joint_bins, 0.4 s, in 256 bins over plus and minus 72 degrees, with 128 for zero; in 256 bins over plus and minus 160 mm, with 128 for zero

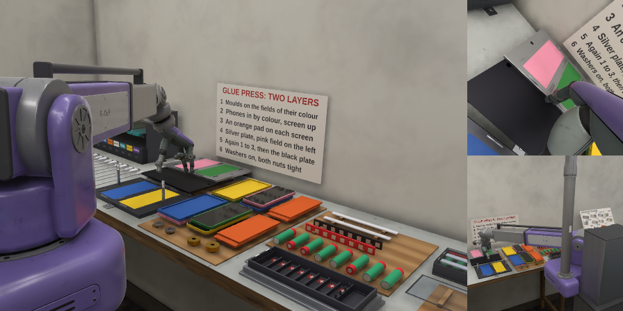R joints -40 85 225 -22 -71 41, 659 436 853, -21 -14 -97, 98 0 -21, 93, tips 15 -10 122, 23 103 119, 6 112 121, -9 31 78, -19 32 70. Torso joints 633. Base. Camera -128 -519 1237, 71 65 -27, 68 -73 2

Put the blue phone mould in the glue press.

127 129 119 128 127 129 255 128 128 128 128 128 128 128 121 130 128 128 128 128 128 128 128 128 128 128
